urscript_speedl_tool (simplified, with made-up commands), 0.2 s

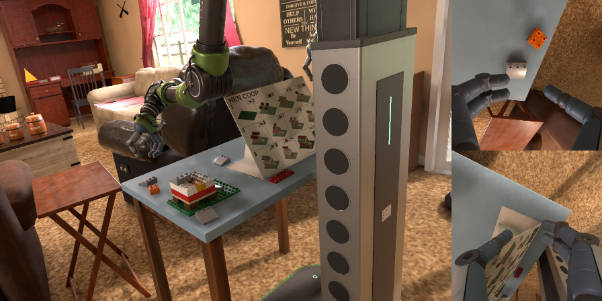R 357 210 1366, 0 100 0, 94 0 -34, 42, tips 0 -30 145, 12 30 146, -12 29 147. L -324 362 1061, -16 96 -23, -54 -28 -79, 45, tips 0 32 129, 12 -31 130, -12 -30 131. Base. Camera 462, -4 33 94, 99 13 0

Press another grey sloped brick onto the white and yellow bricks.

right: speedl(in_tool([0.000, 0.000, 0.000, 0.00, 0.00, 0.00]), a=5)
right: rq_move(169)
right: set_thumb([0.000, 0.000, 0.000])
right: set_index([0.000, 0.000, 0.000])
right: set_middle([0.000, 0.000, 0.000])
left: speedl(in_tool([0.001, -0.026, 0.095, 0.03, 0.05, 0.02]), a=5)
left: rq_move(163)
left: set_thumb([0.000, 0.000, 0.000])
left: set_index([0.000, 0.000, 0.000])
left: set_middle([0.000, 0.000, 0.000])
set_base([0.000, 0.000, 0.00])
